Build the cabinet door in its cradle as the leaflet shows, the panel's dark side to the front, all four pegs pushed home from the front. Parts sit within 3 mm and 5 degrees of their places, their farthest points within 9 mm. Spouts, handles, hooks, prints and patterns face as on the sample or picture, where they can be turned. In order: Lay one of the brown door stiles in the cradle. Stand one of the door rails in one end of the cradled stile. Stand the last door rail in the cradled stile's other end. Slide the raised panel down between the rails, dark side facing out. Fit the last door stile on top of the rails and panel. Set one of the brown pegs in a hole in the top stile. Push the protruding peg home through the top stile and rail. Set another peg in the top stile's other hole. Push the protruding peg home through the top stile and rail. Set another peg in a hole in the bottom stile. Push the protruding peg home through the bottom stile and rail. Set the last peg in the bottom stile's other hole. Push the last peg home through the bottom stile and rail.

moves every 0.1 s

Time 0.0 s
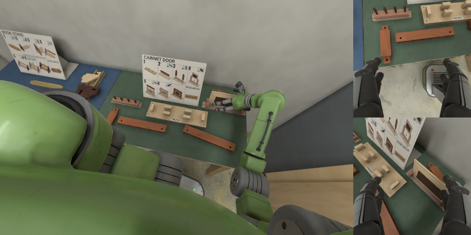C562 R568646357469576557583493556126t518426647i518574647m482574647r482426647e563624254 L409655307521587545593497463126t518574647i518426647m482426647r482574647e468620262 E522562

R500499499 L500500499
B496504498
B487512493
B476523488
B469529485
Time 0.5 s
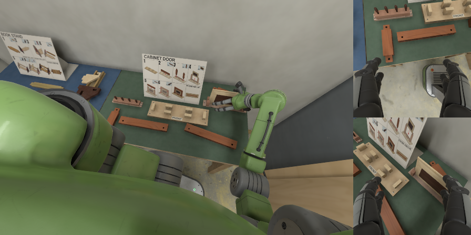C562 R567646356468576556583493556126t518426647i518574647m482574647r482426647e561624253 L407655306520587544593497463126t518574647i518426647m482426647r482574647e467620261 E522562

B469529486
B477521489
L502499501 B490510495
hold
hold
